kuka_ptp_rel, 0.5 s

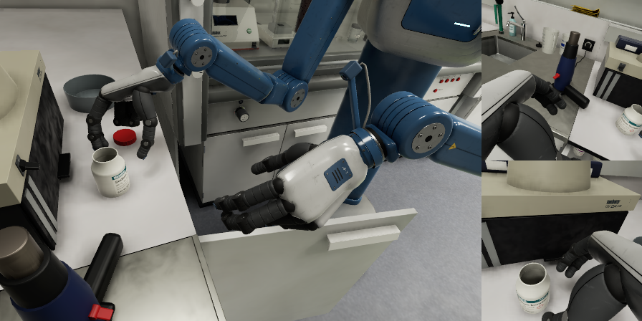R joints 14 9 25 108 -14 -82 60, 711 -599 981, 46 8 -89, 19 -98 1, 78, tips 22 19 176, 33 118 178, 9 118 178, -14 57 93, -30 56 84. L joints 45 6 -56 87 32 -51 70, 753 -287 1048, -9 -72 -69, -99 13 0, 96, tips 21 -8 177, 34 -125 178, 9 -125 178, -14 -58 93, -31 -55 85. Torso joints 517. Camera 1076 -204 1411, -71 -21 -67, -38 92 11

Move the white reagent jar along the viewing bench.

R: PTP_REL {A1 1.96, A2 2.74, A3 -5.28, A4 -6.80, A5 -0.55, A6 2.67, A7 6.13}
R: GRIP(78.9)
R: SET_thumb({thumb_x -0.1, thumb_y -8.3, thumb_z 0.0})
R: SET_index({index_x 0.0, index_y 0.1, index_z 0.0})
R: SET_middle({middle_x 0.0, middle_y 0.4, middle_z 0.0})
R: SET_ring({ring_x 0.0, ring_y 0.0, ring_z 3.3})
R: SET_little({little_x 0.0, little_y -1.0, little_z 3.0})
L: PTP_REL {A1 -1.07, A2 -4.21, A3 -0.86, A4 -14.03, A5 7.51, A6 15.64, A7 -7.27}
L: GRIP(96.4)
